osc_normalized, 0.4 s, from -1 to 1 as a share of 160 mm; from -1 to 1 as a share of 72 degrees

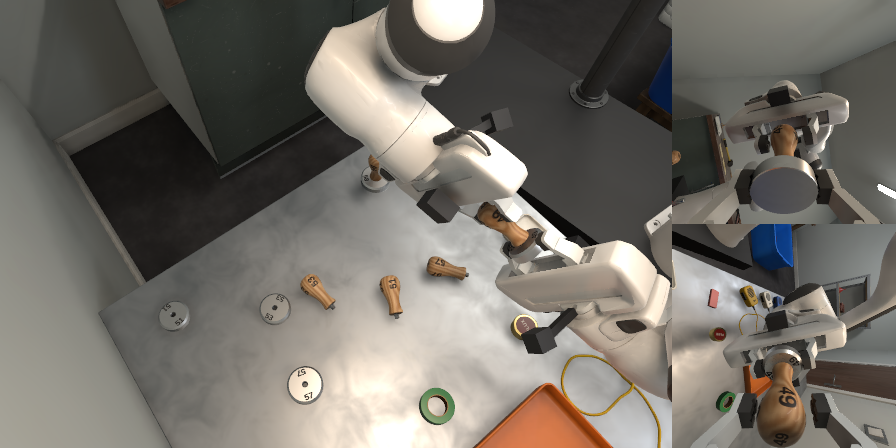R 481 88 284, -21 87 -44, 12 47 88, 45. L 470 143 254, 20 -88 44, -10 43 90, 48. Camera 823 163 796, -33 -34 -88, -71 70 0

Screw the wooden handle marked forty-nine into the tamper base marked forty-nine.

[-0.003, 0.001, 0.001, -0.045, 0.198, -0.098, 0.32, 0.001, -0.002, 0.000, 0.048, -0.198, 0.096, 0.05]
